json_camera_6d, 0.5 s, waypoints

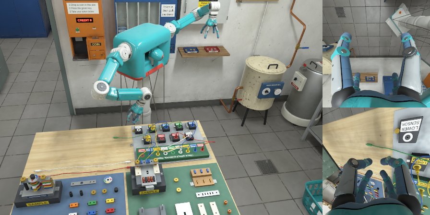R -201 82 1717, -47 78 40, 68 61 -40, 30, tips 0 -21 123, 22 0 123, 0 22 123, -22 0 123. L 381 -574 2005, -4 80 60, -59 47 -66, 126, tips 0 73 123, 73 0 123, 0 -73 123, -73 0 123. Base. Camera 1267, 4 -80 -60
{"right": {"position": [-0.201, 0.082, 1.717], "rotation": [0.562, -0.087, 0.822, 0.680, 0.614, -0.400], "gripper": 0.030, "thumb": [0.000, -0.021, 0.123], "index": [0.022, 0.000, 0.123], "middle": [0.000, 0.022, 0.123], "ring": [-0.022, 0.000, 0.123]}, "left": {"position": [0.381, -0.574, 2.005], "rotation": [0.810, 0.382, -0.445, -0.585, 0.468, -0.662], "gripper": 0.126, "thumb": [0.000, 0.073, 0.123], "index": [0.073, 0.000, 0.123], "middle": [0.000, -0.073, 0.123], "ring": [-0.073, 0.000, 0.123]}, "base": [0.000, 0.000, 0.000]}

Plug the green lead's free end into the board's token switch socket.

{"right": {"position": [-0.312, 0.121, 1.702], "rotation": [0.316, -0.115, 0.942, 0.685, 0.714, -0.143], "gripper": 0.030, "thumb": [0.000, -0.021, 0.123], "index": [0.022, 0.000, 0.123], "middle": [0.000, 0.022, 0.123], "ring": [-0.022, 0.000, 0.123]}, "left": {"position": [0.381, -0.574, 2.005], "rotation": [0.810, 0.382, -0.446, -0.585, 0.469, -0.662], "gripper": 0.126, "thumb": [0.000, 0.073, 0.123], "index": [0.073, 0.000, 0.123], "middle": [0.000, -0.073, 0.123], "ring": [-0.073, 0.000, 0.123]}, "base": [0.000, 0.000, 0.000]}
